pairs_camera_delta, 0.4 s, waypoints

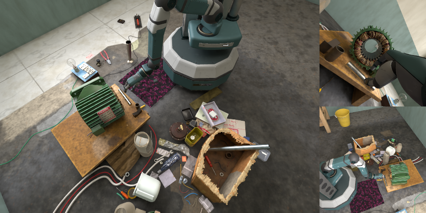R -202 -104 1004, -46 57 68, -70 24 -67, 18, tips 15 23 125, 15 70 125, 6 43 75. Camera 1015, -3 -47 -88

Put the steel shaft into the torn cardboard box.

position x=-30 y=+36 z=+21 rotation rx=+11.3 ry=+16.7 rz=-9.7 grip=-1 thumb thumb_x=+0 thumb_y=+0 thumb_z=+0 index index_x=+1 index_y=+0 index_z=+0 middle middle_x=+0 middle_y=+0 middle_z=+0
